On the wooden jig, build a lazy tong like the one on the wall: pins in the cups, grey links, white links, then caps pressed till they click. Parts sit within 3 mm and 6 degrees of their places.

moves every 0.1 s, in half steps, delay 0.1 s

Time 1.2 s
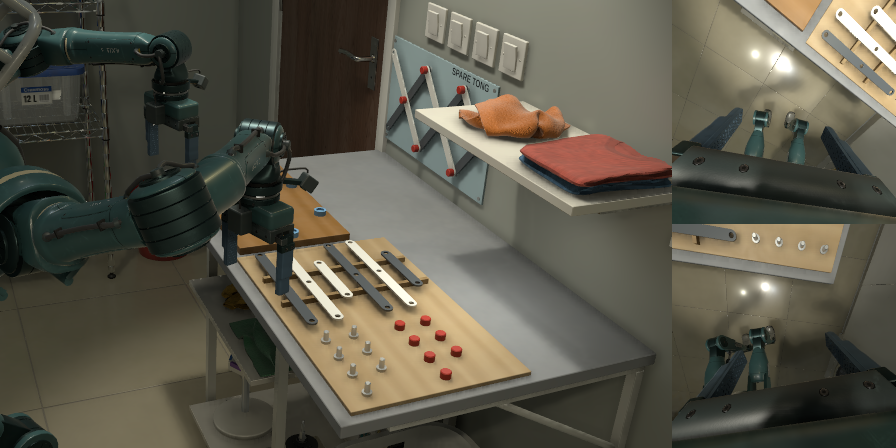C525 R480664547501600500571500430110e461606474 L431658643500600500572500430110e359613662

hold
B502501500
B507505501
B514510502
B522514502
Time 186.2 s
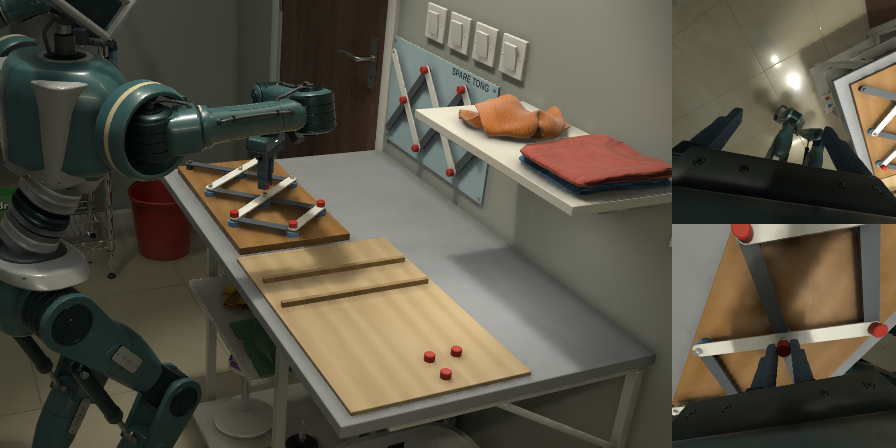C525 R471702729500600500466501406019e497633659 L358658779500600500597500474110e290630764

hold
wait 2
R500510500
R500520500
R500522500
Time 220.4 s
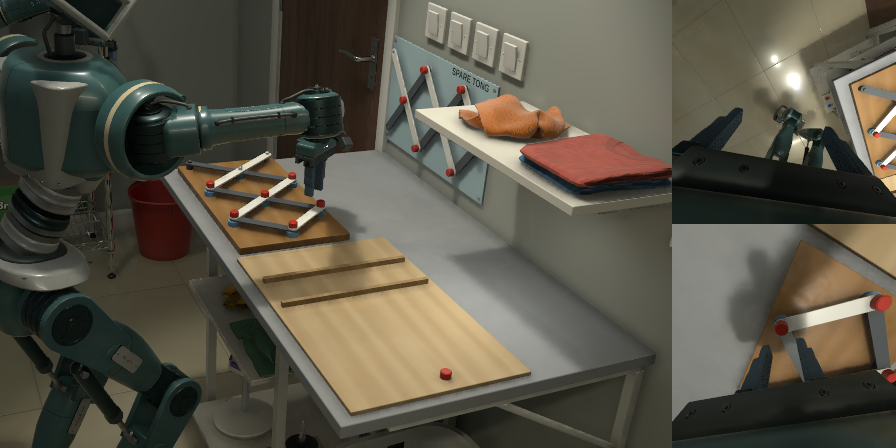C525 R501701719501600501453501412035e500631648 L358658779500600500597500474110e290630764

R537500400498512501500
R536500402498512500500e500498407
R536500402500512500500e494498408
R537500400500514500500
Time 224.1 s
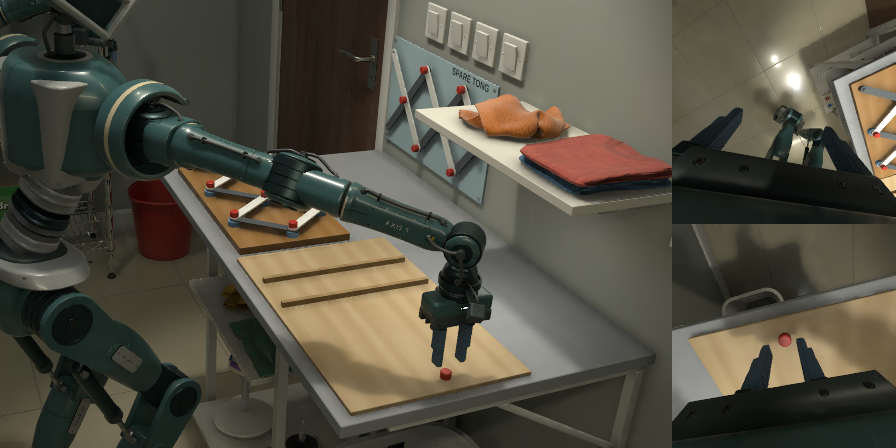C525 R561709563500600500409500459035e491642589 L358658778500600500597500474110e290630764

R500528500
R500516500
R500506500
hold
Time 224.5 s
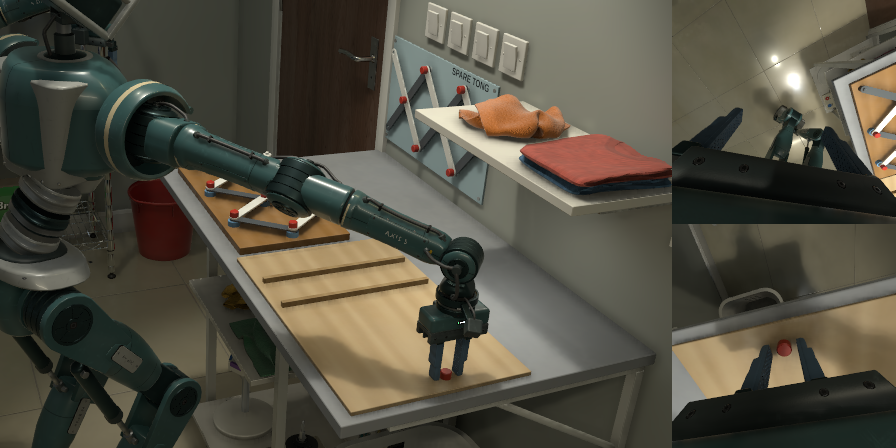C525 R561715563500600499409500458035e492645592 L358658779500600500597500474110e290630764

hold
R500500500500500500465
hold
hold
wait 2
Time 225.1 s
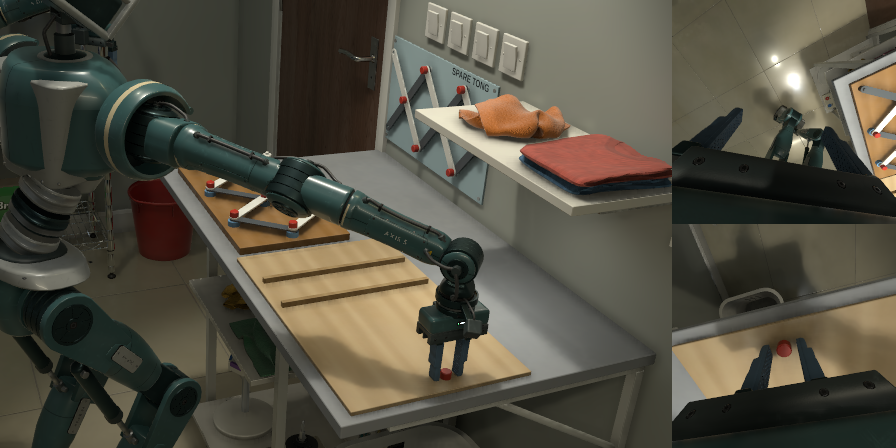C525 R561715563500600500409500459035e492645592 L358658778500600500597500474110e290630764

hold
hold
hold
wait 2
R500472502
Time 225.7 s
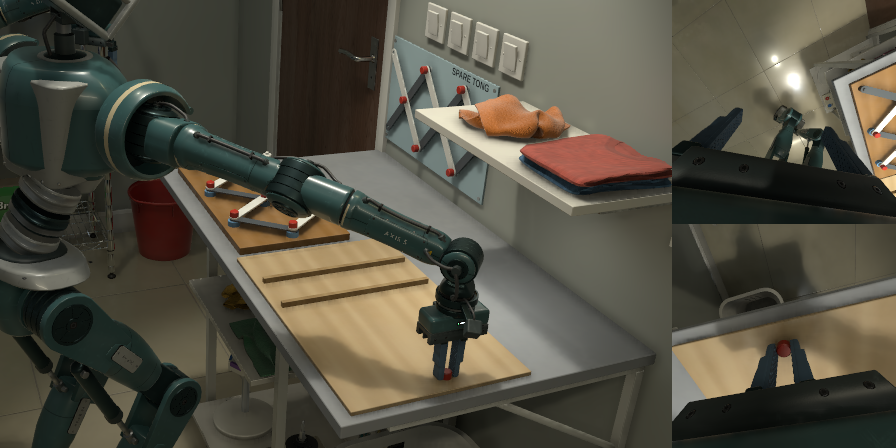C525 R561715563500600500409500459019e492645592 L358658778500600500597500474110e290630764

R499448506
R488446522502498500500
R481454536
R479458542500496500500e457496448 Le500500498
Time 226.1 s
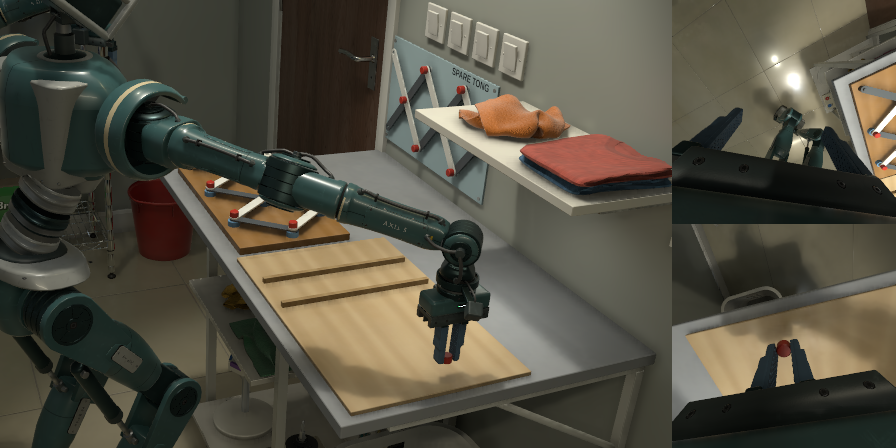C525 R559707566500600500409500458019e487640584 L358658779500600500597500474110e290630764

R469470560498492500500
R456486580500490502500
R452494593502490500500
R452500595502488500500
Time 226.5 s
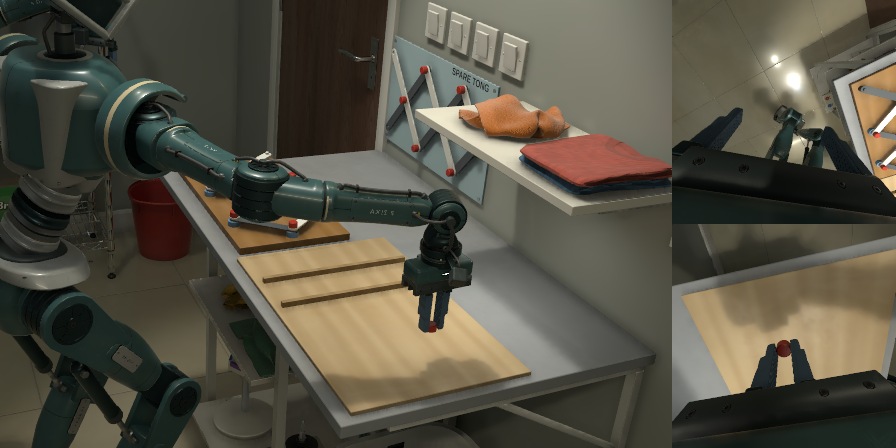C525 R552700579501600499411500454019e477640573 L358658778500600500597500474110e290630764

R450502597501488502500
R450502595501490502500
R450502595501488502500
R450502595501488502500
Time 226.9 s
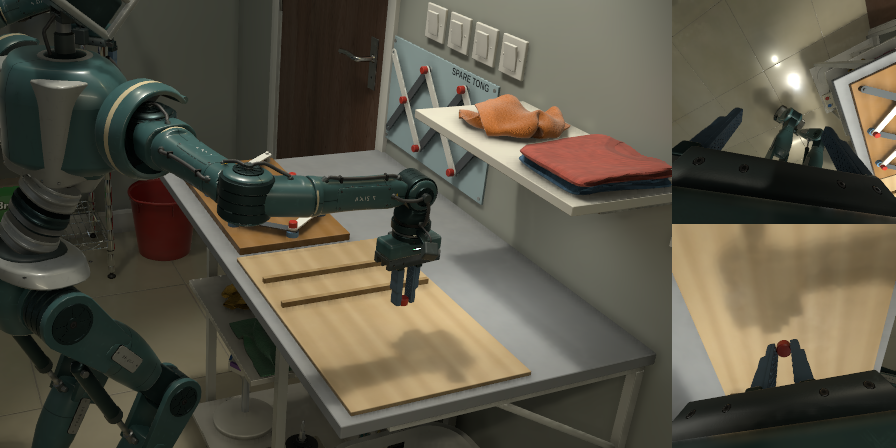C525 R542700599501600499415500447019e473640569 L358658778500600500597500474110e290630764

R452502595502488500500
R452502593502488500500e515504514
R450502595500488502500e520506517
R450500593500490502500
